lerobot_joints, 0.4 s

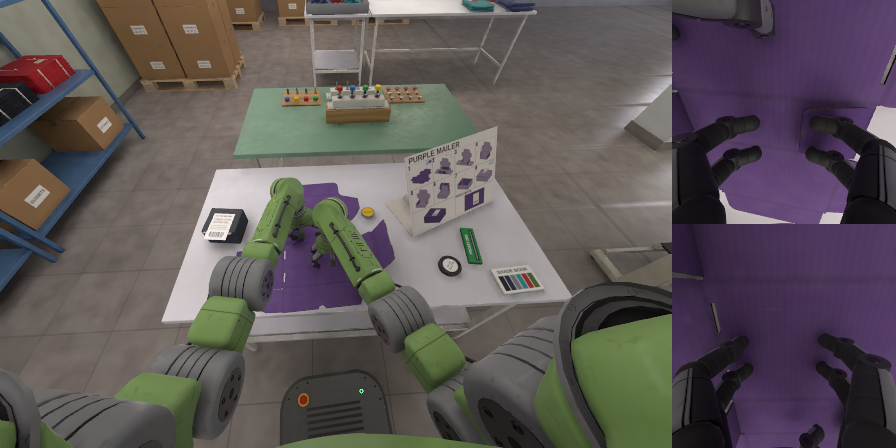R joints -20 -4 62 34 37 -113 -34, 512 -43 17, 1 1 -100, 0 100 1, 77, tips 19 -46 147, 18 46 147, -18 47 147, -18 -46 146. L joints -14 25 43 18 35 -92 -50, 630 28 25, 11 -16 -98, 2 99 -16, 48, tips 19 33 132, 18 -32 131, -18 -32 130, -18 32 131. Torso joints 709. Base. Head -7 53. Camera 102 -10 767, 60 -7 -80, -12 -99 0
{"right_j1.pos": -19.6, "right_j2.pos": -3.7, "right_j3.pos": 62.2, "right_j4.pos": 34.1, "right_j5.pos": 37.1, "right_j6.pos": -112.7, "right_j7.pos": -33.7, "right_grip.pos": 61, "right_thumb_x.pos": 18.5, "right_thumb_y.pos": -46.5, "right_thumb_z.pos": 146.7, "right_index_x.pos": 18.4, "right_index_y.pos": 46.3, "right_index_z.pos": 146.7, "right_middle_x.pos": -18.4, "right_middle_y.pos": 46.5, "right_middle_z.pos": 146.7, "right_ring_x.pos": -18.4, "right_ring_y.pos": -46.1, "right_ring_z.pos": 146.4, "left_j1.pos": -13.8, "left_j2.pos": 24.5, "left_j3.pos": 42.9, "left_j4.pos": 18.1, "left_j5.pos": 35.4, "left_j6.pos": -92.5, "left_j7.pos": -50.3, "left_grip.pos": 38, "left_thumb_x.pos": 19.0, "left_thumb_y.pos": 32.7, "left_thumb_z.pos": 131.9, "left_index_x.pos": 18.4, "left_index_y.pos": -31.8, "left_index_z.pos": 130.8, "left_middle_x.pos": -18.4, "left_middle_y.pos": -31.6, "left_middle_z.pos": 130.1, "left_ring_x.pos": -18.4, "left_ring_y.pos": 31.9, "left_ring_z.pos": 130.6, "t1.pos": 708.7, "forward.pos": 0.0, "left.pos": 0.0, "turn_left.pos": 0.0, "pan.pos": -7.1, "tilt.pos": 53.1}

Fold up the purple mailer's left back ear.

{"right_j1.pos": -19.8, "right_j2.pos": -2.6, "right_j3.pos": 59.3, "right_j4.pos": 33.6, "right_j5.pos": 35.5, "right_j6.pos": -110.1, "right_j7.pos": -34.8, "right_grip.pos": 64, "right_thumb_x.pos": 18.4, "right_thumb_y.pos": -45.8, "right_thumb_z.pos": 146.9, "right_index_x.pos": 18.4, "right_index_y.pos": 51.0, "right_index_z.pos": 148.2, "right_middle_x.pos": -18.4, "right_middle_y.pos": 46.6, "right_middle_z.pos": 146.8, "right_ring_x.pos": -18.4, "right_ring_y.pos": -40.0, "right_ring_z.pos": 148.3, "left_j1.pos": -11.7, "left_j2.pos": 22.4, "left_j3.pos": 47.9, "left_j4.pos": 21.3, "left_j5.pos": 38.9, "left_j6.pos": -104.1, "left_j7.pos": -45.7, "left_grip.pos": 38, "left_thumb_x.pos": 19.3, "left_thumb_y.pos": 31.9, "left_thumb_z.pos": 131.9, "left_index_x.pos": 18.4, "left_index_y.pos": -32.1, "left_index_z.pos": 130.3, "left_middle_x.pos": -18.4, "left_middle_y.pos": -31.8, "left_middle_z.pos": 130.2, "left_ring_x.pos": -18.4, "left_ring_y.pos": 31.4, "left_ring_z.pos": 131.2, "t1.pos": 712.6, "forward.pos": 0.0, "left.pos": 0.0, "turn_left.pos": 0.0, "pan.pos": -7.1, "tilt.pos": 53.1}
